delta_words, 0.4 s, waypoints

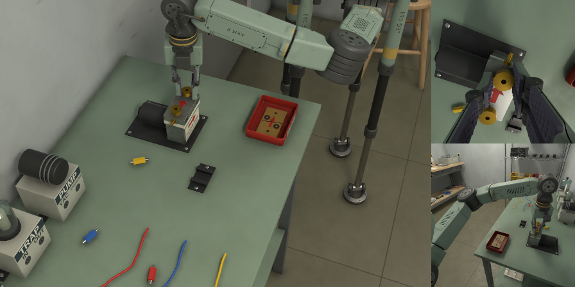R -86 939 1004, 0 100 0, 100 0 -1, 24. Base. Camera 1057, -1 75 66, 100 2 0

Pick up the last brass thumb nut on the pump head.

R right 1 down 1 away 1 cw 57 close 4 B500500500
